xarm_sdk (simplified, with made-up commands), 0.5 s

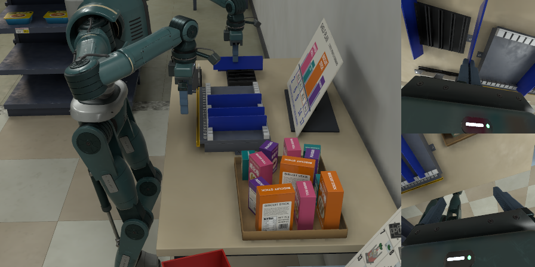R 314 -328 1111, 0 0 -100, 0 -100 0, 110. L 438 275 984, 0 1 -100, 9 -100 -1, 2. Base. Camera 477 -1659 1797, -8 86 -51, 100 8 -3
right.set_servo_cartesian([314.3, -328.3, 1111.5, 180.0, 0.0, 0.0])
right.set_gripper_position(850)
left.set_servo_cartesian([438.1, 275.3, 984.4, -179.6, 0.0, 4.9])
left.set_gripper_position(15)
base.move(0.0, 0.0, 0.0)

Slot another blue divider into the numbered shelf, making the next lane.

right.set_servo_cartesian([314.6, -328.5, 1111.7, 180.0, 0.0, 0.0])
left.set_servo_cartesian([428.2, 139.1, 983.5, -179.8, 0.1, 4.9])
left.set_gripper_position(0)
base.move(-0.2, -0.3, 0.0)
